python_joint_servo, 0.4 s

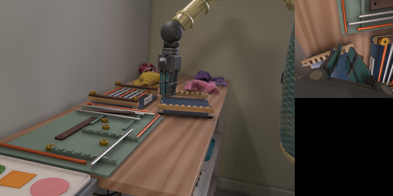R joints 133 37 31 121 -71 -51 -16, 626 -210 106, 0 -1 -100, 97 -24 0, 21. Torso joints 673. Base. Camera 147 862 366, 46 -86 -24, -88 -48 5
arm.servo_j([2.328, 0.638, 0.546, 2.114, -1.232, -0.888, -0.284])
arm.gripper.move(0.021)
torso.move(0.673)
base.move(0.000, 0.000, 0.000)

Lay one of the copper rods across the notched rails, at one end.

arm.servo_j([2.227, 0.483, 0.694, 2.096, -1.237, -0.874, -0.438])
